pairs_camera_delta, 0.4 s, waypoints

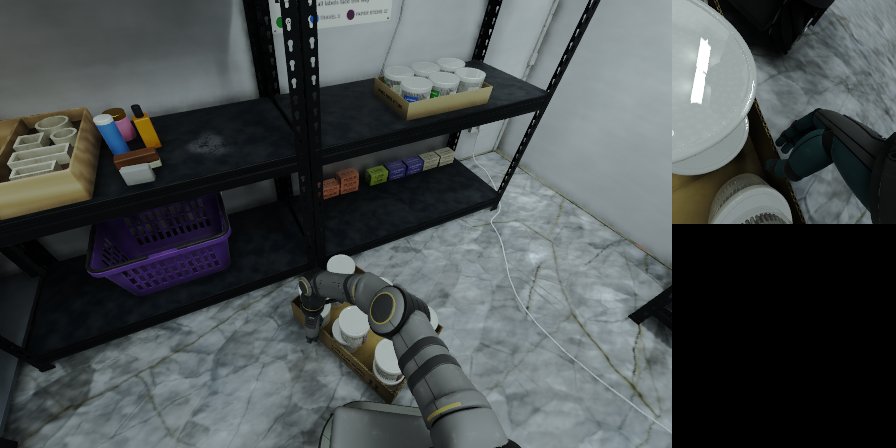R -55 322 948, 12 38 92, -29 90 -34, 20, tips 13 22 104, 17 55 105, 3 54 105. Base. Head 7 46. Camera 995, 0 -70 -71

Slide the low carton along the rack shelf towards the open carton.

position x=-1 y=-13 z=-18 grip=+2 thumb thumb_x=+0 thumb_y=+0 thumb_z=+0 index index_x=+1 index_y=+1 index_z=+1 middle middle_x=+0 middle_y=+3 middle_z=+0 | base forward=+0 left=+0 turn_left=+0.0
